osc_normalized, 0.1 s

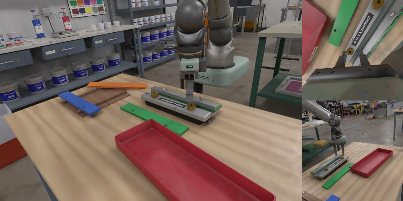R 204 -510 83, 0 0 -100, -55 84 0, 39. Base. Camera 512 -961 341, -66 61 -44, 71 70 -9

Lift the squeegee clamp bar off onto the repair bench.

[-0.102, 0.069, 0.012, 0.001, 0.000, -0.212, 0.44, 0.000, 0.000, 0.000]
